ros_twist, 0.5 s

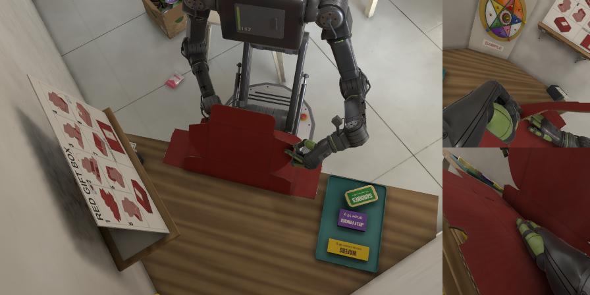R 435 -23 787, 33 27 -90, 77 48 42, 30, tips 56 104 74, 27 144 96, 4 154 101, -18 145 97, -40 123 86. L 459 174 998, -14 -90 -41, -99 13 3, 0, tips 21 -44 80, 18 -46 124, 6 -44 75, -10 -40 66, -22 -39 60. Base. Camera 1025 225 2315, -37 -19 -91, -25 96 -9

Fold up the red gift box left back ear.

right_twist: {linear: {x: 0.000, y: 0.000, z: 0.000}, angular: {x: 0.00, y: 0.00, z: 0.00}}
right_gripper: {position: 0.027}
right_thumb: {thumb_x: 0.000, thumb_y: 0.000, thumb_z: 0.000}
right_index: {index_x: 0.000, index_y: -0.001, index_z: 0.005}
right_middle: {middle_x: 0.000, middle_y: 0.000, middle_z: 0.000}
right_ring: {ring_x: 0.000, ring_y: 0.000, ring_z: 0.000}
right_little: {little_x: 0.000, little_y: -0.002, little_z: -0.003}
left_twist: {linear: {x: -0.090, y: 0.002, z: -0.079}, angular: {x: 0.17, y: -0.31, z: -0.35}}
left_gripper: {position: 0.000}
left_thumb: {thumb_x: 0.000, thumb_y: 0.000, thumb_z: 0.000}
left_index: {index_x: 0.001, index_y: -0.002, index_z: 0.001}
left_middle: {middle_x: 0.000, middle_y: 0.000, middle_z: 0.000}
left_ring: {ring_x: 0.000, ring_y: 0.000, ring_z: 0.000}
left_little: {little_x: 0.000, little_y: 0.000, little_z: 0.000}
cmd_vel: {linear: {x: 0.000, y: 0.000}, angular: {z: 0.000}}
